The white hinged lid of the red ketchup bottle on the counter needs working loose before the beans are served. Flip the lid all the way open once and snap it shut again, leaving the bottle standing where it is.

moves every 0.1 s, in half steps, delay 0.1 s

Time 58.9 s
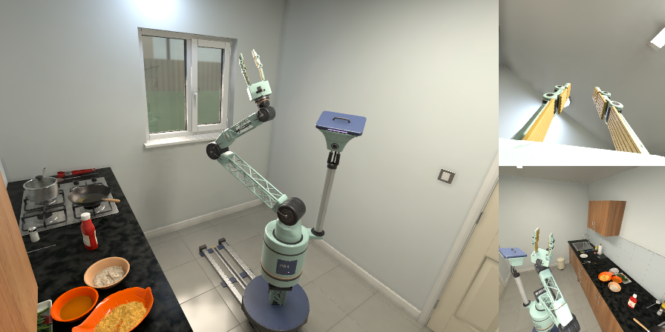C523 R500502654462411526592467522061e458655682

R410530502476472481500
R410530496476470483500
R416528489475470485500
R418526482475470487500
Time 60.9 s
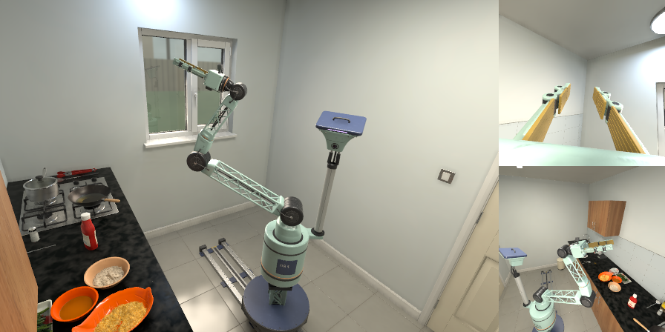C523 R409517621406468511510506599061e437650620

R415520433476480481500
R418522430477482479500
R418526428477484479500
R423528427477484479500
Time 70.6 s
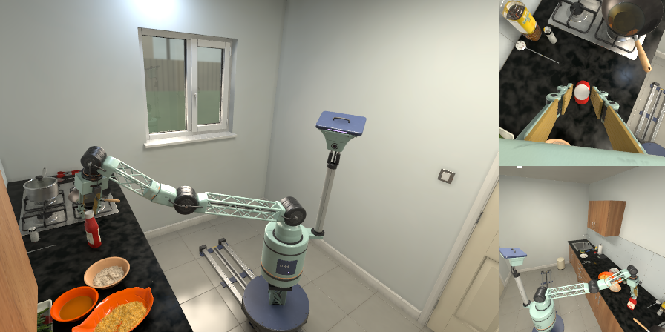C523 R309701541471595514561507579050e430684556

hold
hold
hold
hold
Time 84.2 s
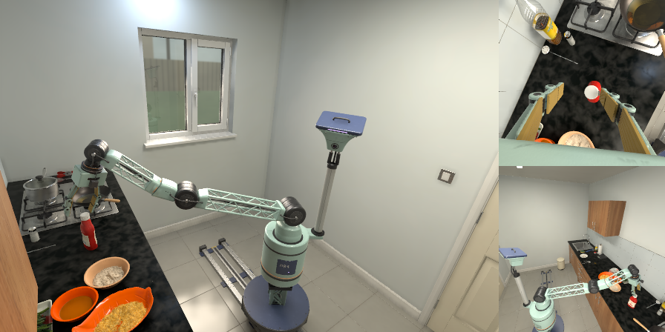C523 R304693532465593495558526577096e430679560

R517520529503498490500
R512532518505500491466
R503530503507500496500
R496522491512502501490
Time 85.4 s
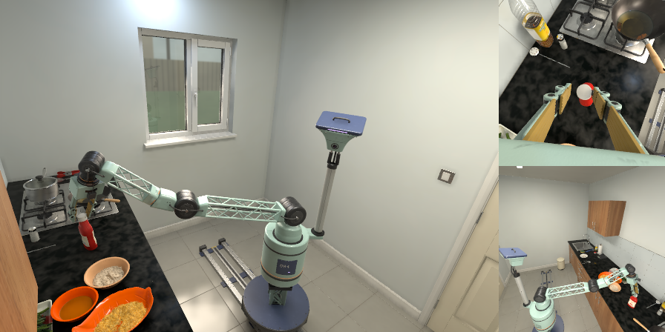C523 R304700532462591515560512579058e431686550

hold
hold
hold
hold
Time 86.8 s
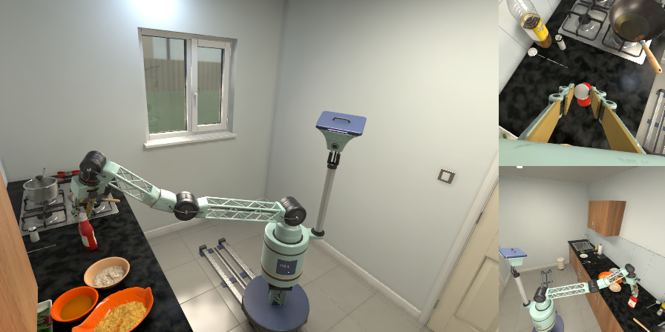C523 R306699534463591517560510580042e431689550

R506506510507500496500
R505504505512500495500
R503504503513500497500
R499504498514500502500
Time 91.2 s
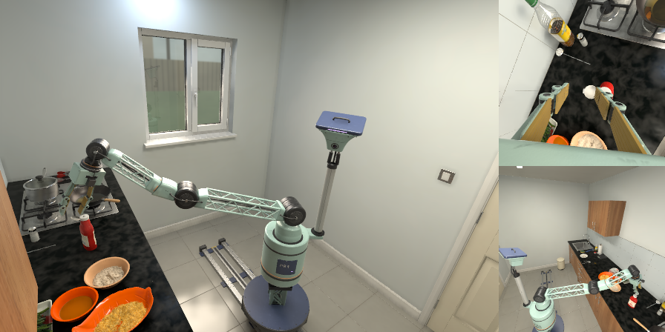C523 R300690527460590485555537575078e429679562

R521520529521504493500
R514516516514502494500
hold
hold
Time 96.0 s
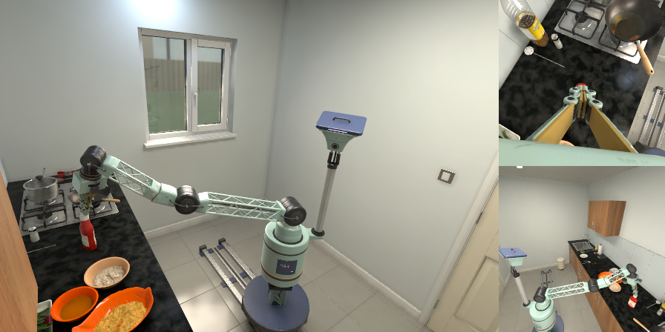C523 R307697538466593514560510580000e431682553

R499532498
hold
R497532497
hold
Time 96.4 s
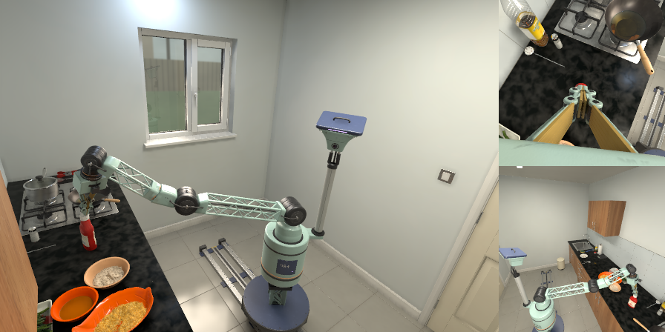C523 R307697538465593514560510580000e431684553

hold
R496524499
R496514499502500499500
R497502497
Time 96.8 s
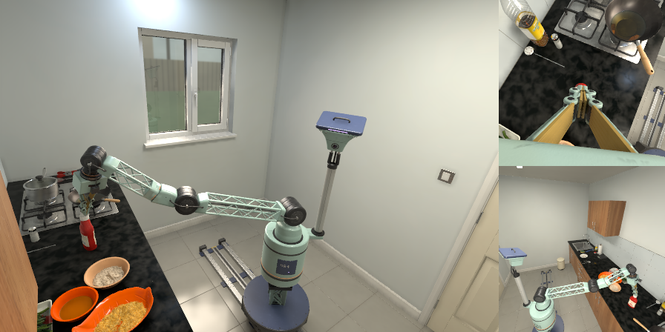C523 R307697538466593515560509580000e431683553

R499490498503500503500
R501474498505500505500
R501462498504500509540
R499452498499500510540
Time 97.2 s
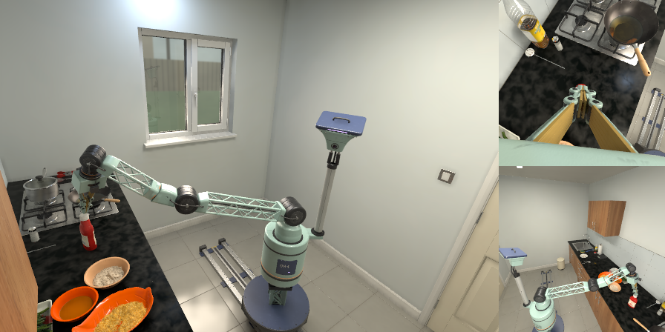C523 R307694537464592517559509580000e432681552

R499444498493498511540
R499434498489498511540
R501424496486496513540
R505418495486496515540
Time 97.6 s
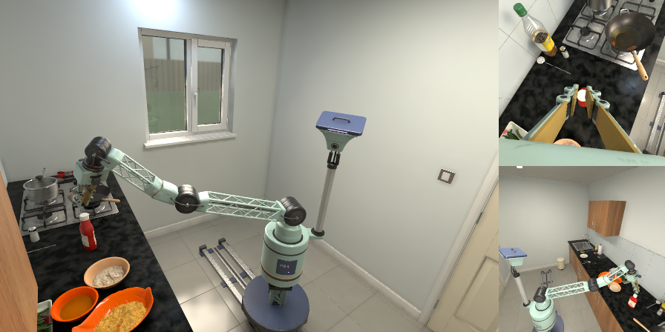C523 R307683537458590513558516580021e432680553

R507414496485494517540
R509418496486494515540
R511424499488494513500
R511436499491496512500
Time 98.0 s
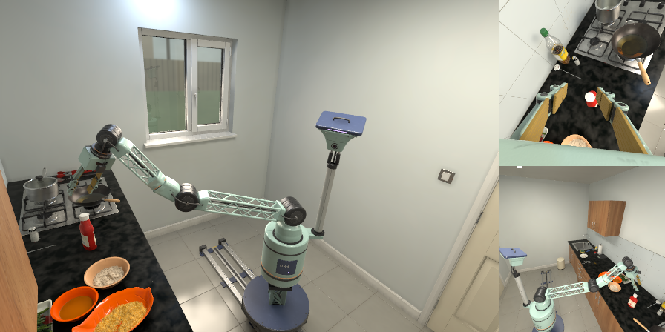C523 R308664536447585501552532579085e431680556

R509450498492496508500
R504474499495498505500
R502490501
hold
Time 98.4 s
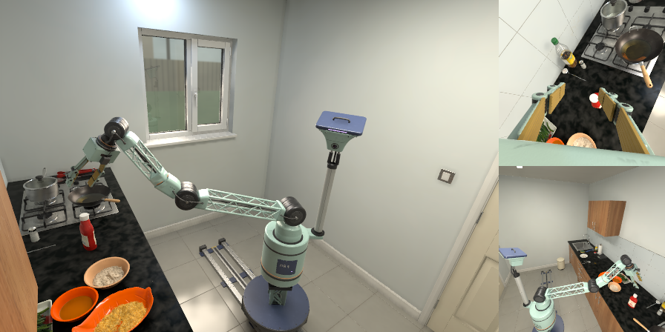C523 R310655536442581496548538579089e431678558

hold
hold
hold
R500500500
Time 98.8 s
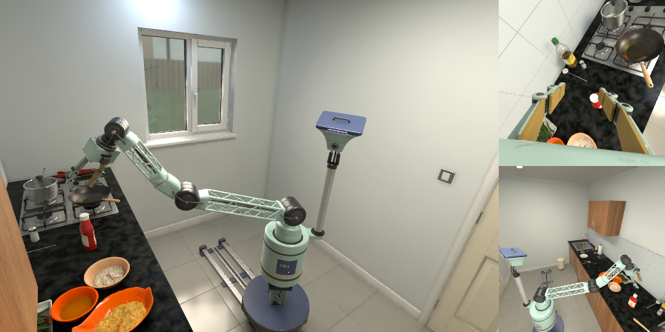C523 R310655535442581496548538579089e431679558

hold
hold
hold
hold
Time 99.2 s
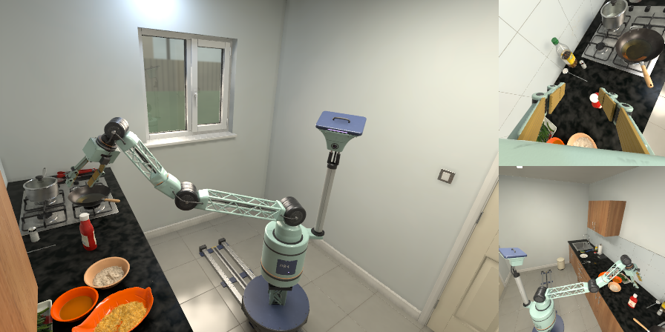C523 R310655535442581496548538579089e431679558

hold
hold
hold
hold
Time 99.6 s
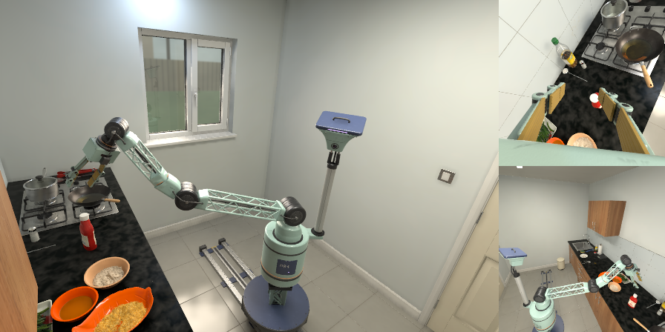C523 R310655535442581496548538579089e431679558

done
